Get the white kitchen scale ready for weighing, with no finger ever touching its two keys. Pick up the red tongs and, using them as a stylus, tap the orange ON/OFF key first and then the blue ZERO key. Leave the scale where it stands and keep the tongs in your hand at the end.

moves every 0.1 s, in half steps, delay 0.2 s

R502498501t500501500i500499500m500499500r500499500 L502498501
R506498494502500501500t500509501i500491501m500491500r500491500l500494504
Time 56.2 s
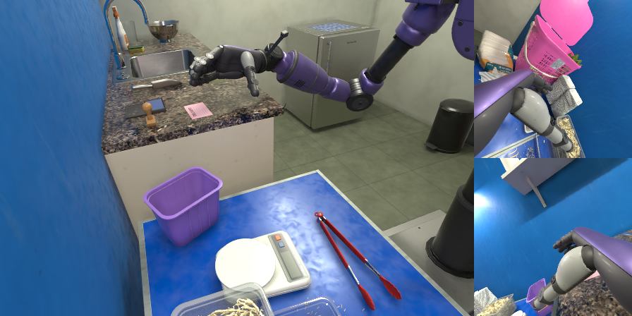C534 R485577478486524404408460504168t526482716i537682718m507683719r478684713l451681680e633631563 L573581278402521502497477597168t526518716i537318718m507317719r478316713l451319680e735639310

R515500480504500499500t500512501i500486501m500488500r500488500l500491505
R527502463506500500500t500515501i500487500m500488500r500488500l500494503
R536502449508500501500t500513500i500489500m500488500r500488500l501496502
R545506435513500500500t500512500i500488500m500488500r500488500l501494503
R551508422517500499500t500512500i500488500m500488500r500488500l500495502e494506481
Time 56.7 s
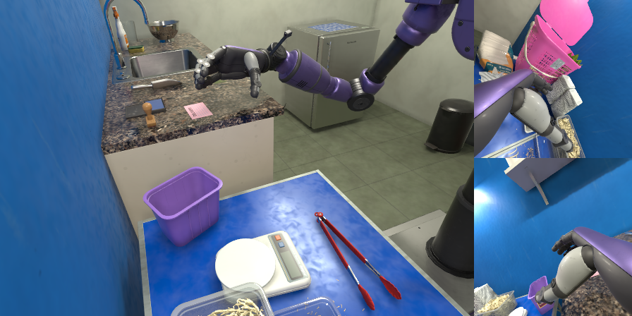C534 R488577473486527405408460503144t526497718i537666719m507670719r478670713l451672684e634631564 L573581278402521502497477597168t526518716i537318718m507317719r478316713l451319680e735639310

R557508414519498500500t500513500i500488500m500488500r500488500l500494503e491508472
R560510410518496502500t500512500i500488500m500488500r500488500l500494502e486508466
R559512412518496502500t500510500i500488500m500488500r500488500l501489504
R559516412517496499500t500509500i500488500m500488500r500488500l500483503
R557514412517496499500t500509500i500488500m500488500r500488500l500482502
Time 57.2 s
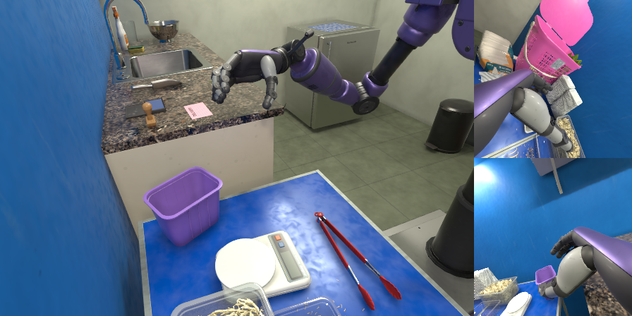C534 R502582452485542411408461497104t526517718i537646719m507649719r478649713l452662689e637634559 L573581278402521502497477597168t526518716i537318718m507317719r478316713l451319680e735639310

R558518410519496500500t500509500i500488500m500488500r500488500l500488500
R557520412521494501500t500509500i500495500m500489500r500489500l500489500e476508441
R557522412521494501500t500509500i500495500m500495500r500495500l500489500e476506439
R557522414519494500500t500498500i500499500m500500499r500497500l500494500
R557528414520496498500t500507499i500493499m500497499l500497500
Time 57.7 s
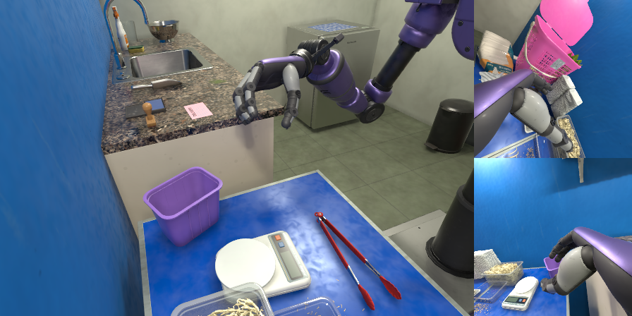C534 R516588429485557419408463491072t526531718i537630719m507630719r478630713l452638691e637638546 L573581278402521501496477597168t526518716i537318718m507317719r478316713l451319680e735639310

R557530414520496498500t500503500i500499500m500498500l500499500
R555530411522494499500t501511499i500495499m500498500e456492462
R555532413522494499500t502523496i500490498m500494499e444486477
R553536419522496499500t500498500i500502500m500500501e433478486
R553540417522494499500m500501501e436478478
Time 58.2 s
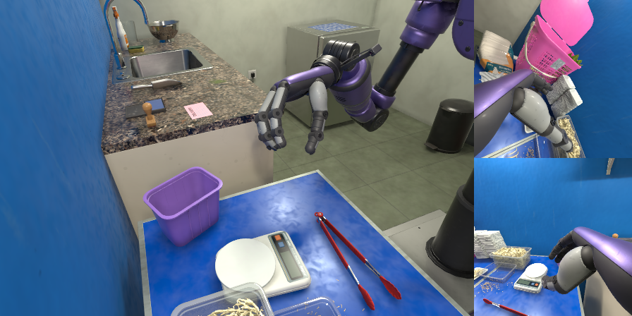C534 R531597406486572432407466484059t527541717i537624719m507628719r478629713l452633691e634640530 L573581278402521501496477597168t526518716i537318718m507317719r478316713l451319680e735639310

R553542417522494499500e428474476
R553546417522494497500e423468472
R550548420522494497500e417462470
R550548422522494497500e412456466
R546552425522494497500e415454459
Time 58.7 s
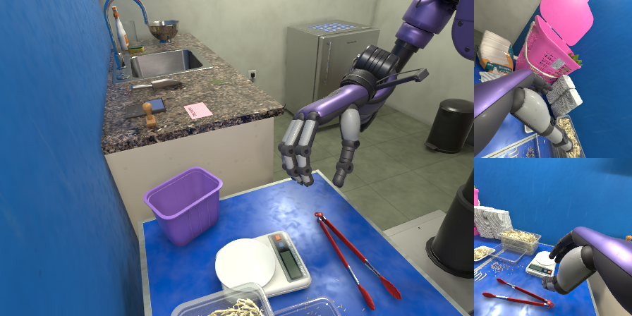C534 R543608387486583446407471478064t526537717i537627719m507627719r478629713l452633691e620636523 L573581278402521501496477597168t526518716i537318718m507317719r478316713l451319680e735639310

R542550432520494496500e420452461
R536544444518494496500e444464458
R526532460514494496500e473480461
R520522471508494496500e491492470
R512512483503496497500e495494484
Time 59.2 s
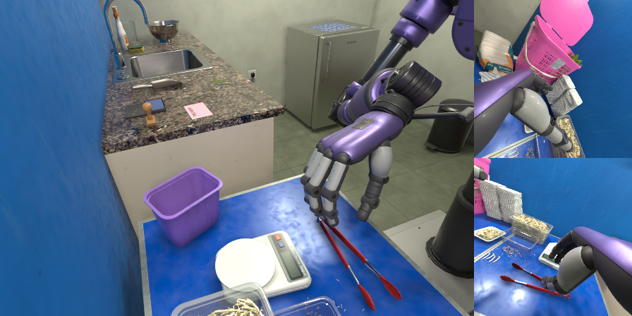C534 R555623369487593465407477472065t527536717i537627719m507627719r478629713l452633691e603626511 L573581278402521501496477597168t526518716i537318718m507317719r478316713l451319680e735639310

hold
hold
hold
hold
R502500501500500500500
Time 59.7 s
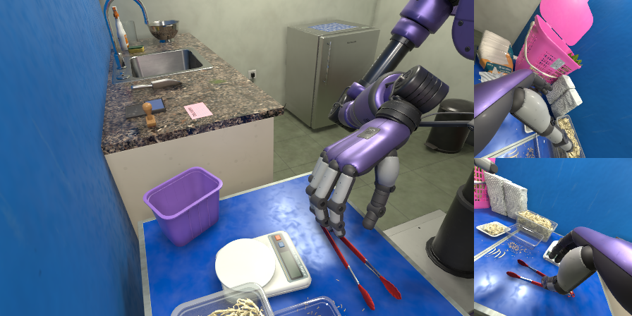C534 R557626366489594468407479469065t527536717i537627719m507627719r478629713l452633691e602625506 L573581278402521502497477597168t526518716i537318718m507317719r478316713l451319680e735639310

R503502499
R501512496503500497500
R500524494506500496500
R499536491507502492500
R499548489510502489500
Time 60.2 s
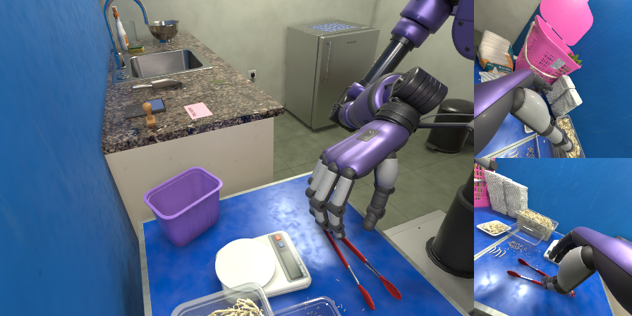C534 R557628365491595469407481469065t527536717i537627719m507627719r478629713l452633691e602625506 L573581278402521502497477597168t526518716i537318718m507317719r478316713l451319680e735639310

R497556491511502487500
R496558492511502487500e495494477
R499552497507502492500
R500540500
R502528501
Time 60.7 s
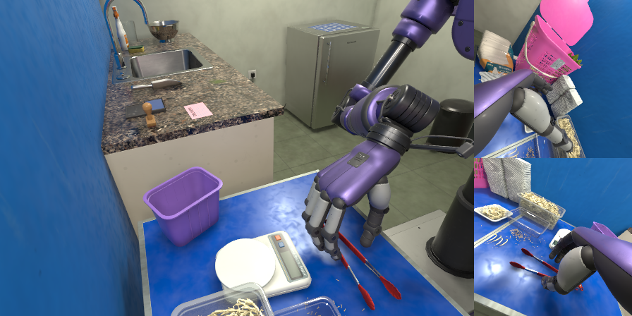C534 R557642363502598479405496469065t527536717i537627719m507627719r478629713l452633691e603625500 L573581278402521502497476597168t526518716i537318718m507317719r478316713l451319680e735639310

R501516503
hold
hold
Rt499500501
Rm500501501
Rt499504500i500497500m500496500r500495500l500496500
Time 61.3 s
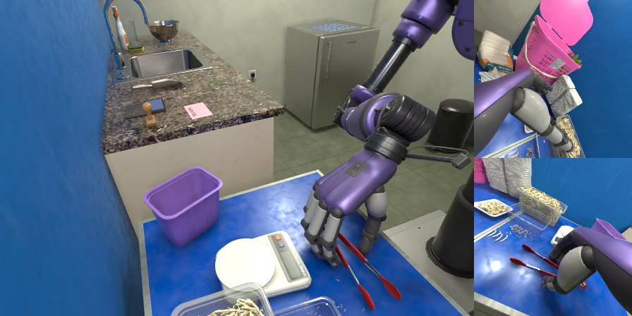C534 R556647363502598479405495469064t527536717i537627719m507627719r478629713l452633691e605626501 L573581278402521502497477597168t526518716i537318718m507317719r478316713l451319680e735639310

Rt500505500m500495500
Ri500496501m500495500r500495500l500496500
Ri500497500m500495500r500495500l500495500
Rt499505500i500495500m500495500r500495500l500495500
Ri500494500m500495500r500495500l500495500
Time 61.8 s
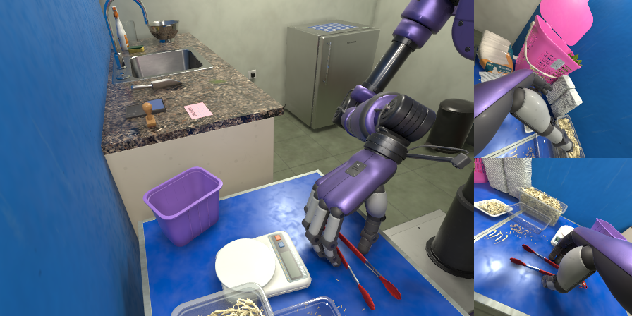C534 R557647363502598479405496469057t527539718i537624720m507623719r478623713l452628691e605626501 L573581278402521502497477597168t526518716i537318718m507317719r478316713l451319680e735639310

Rt499505500m500496500r500495500l500495500
Rt499506500i500495500m500496500r500495500l500495500
Rt499506500i500495500m500496501r500495500l500495500
Rt499507500i500499500m500496501r500495500l500495500
Rt499502499m500495500r500495500l500495500
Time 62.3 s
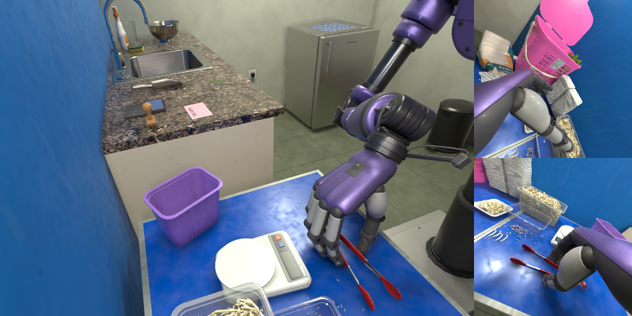C534 R557647363503598479405496469046t527544718i536616720m507615719r478615713l452619691e605626501 L573581278402521502497477597168t526518716i537318718m507317719r478316713l451319680e735639310

Rm500495500r500495500l500494500
Rt500504499i500498500m499500500r500498500l500497500
Rt501520496i500491498m500497499
Rt502534491i500484495m500494497
Rt503538488i499480494m500490496r500495498
